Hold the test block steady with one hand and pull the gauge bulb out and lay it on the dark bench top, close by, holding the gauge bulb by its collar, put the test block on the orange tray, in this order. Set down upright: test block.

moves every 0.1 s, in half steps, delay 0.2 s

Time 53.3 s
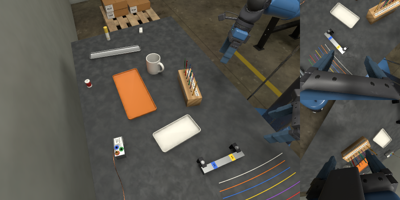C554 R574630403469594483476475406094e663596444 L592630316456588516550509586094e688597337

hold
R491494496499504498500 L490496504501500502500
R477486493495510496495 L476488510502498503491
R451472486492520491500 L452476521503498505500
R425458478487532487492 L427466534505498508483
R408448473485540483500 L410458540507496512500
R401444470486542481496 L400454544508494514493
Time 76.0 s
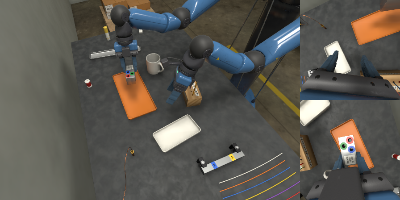C554 R470637393503596473401500488040e530609450 L513640356459590484510522597070e601627391

hold
hold
R499512503500502500500
R496530509500504500500
R492554517498508501500
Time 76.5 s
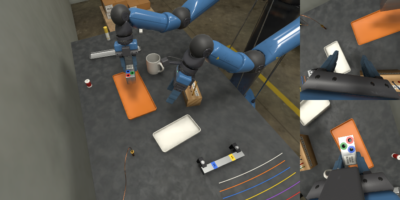C554 R470637393503596473401500488040e530609451 L513640357459590484510522597070e601627391

R489574521498512501500
R490588522499512498500
R489588521499512498500
R492576517498510501500
R495562510498506501500
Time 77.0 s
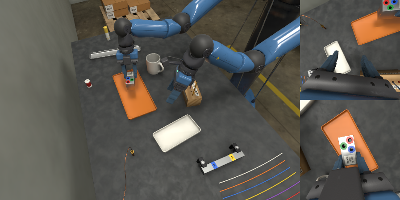C554 R467654397501596473400500496040e532618455 L513640357459590484510522597070e601627391

R499544506
R501528502
R500512500
R500504500
hold
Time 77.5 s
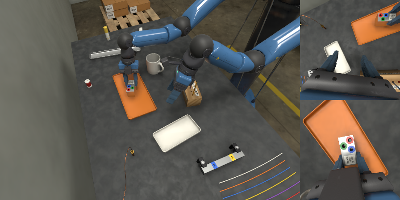C554 R466671400500596472400500501040e534624457 L513640357459590484510522597070e601627391

hold
hold
R500498500
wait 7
R500498500500500500520
hold
hold
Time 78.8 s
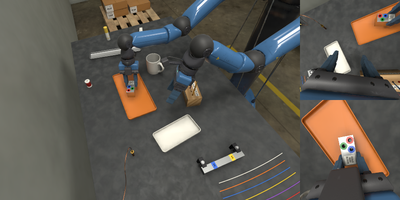C554 R466671400500596472400500501040e534623457 L513640357459590484510522597070e601627391

hold
hold
hold
R501498502
R502492503
R503482505501500502500
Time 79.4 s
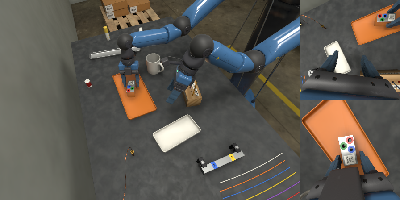C554 R465671400500596472400500501060e533623457 L513640357459590484510522597070e601627391

R500464507
R499448510500502504508
R497436511499504510500
R497436511501504516520
R495436510502506525500
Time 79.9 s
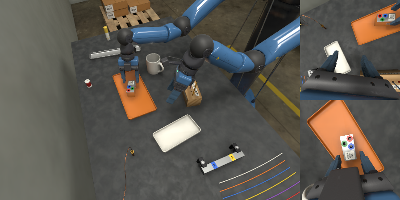C554 R465663401498596473400498502060e534624458 L513640357459590484510522597070e601627391

R492436510502508529532
R492436510502510529500
R494442509503508527509
R497458507503506520500
R498476504502504511500
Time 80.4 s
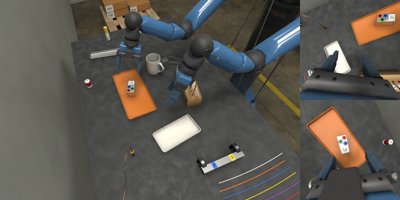C554 R464646404474593474403476508092e538629457 L513640357459590484510522597070e601627391

R497488502500502504500
hold
hold
hold
hold
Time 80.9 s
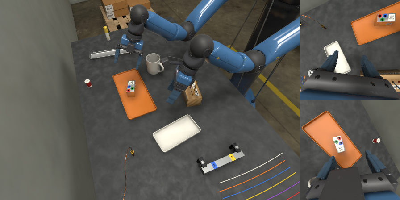C554 R463639405464590476407466511094e539630456 L513640357459590484510522597070e601627391

hold
hold
R500500500
hold
hold
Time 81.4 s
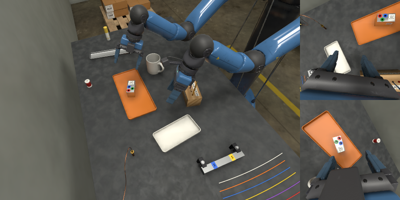C554 R463639405464590476407466511094e539630456 L513640357459590484510522597070e601627391

hold
hold
hold
hold
hold
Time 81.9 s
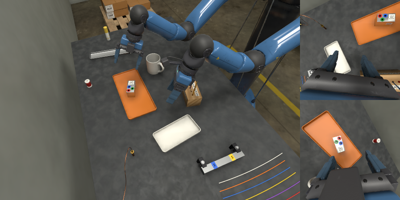C554 R463639405464590476407466511094e539630456 L513640357459590484510522597070e601627391

done
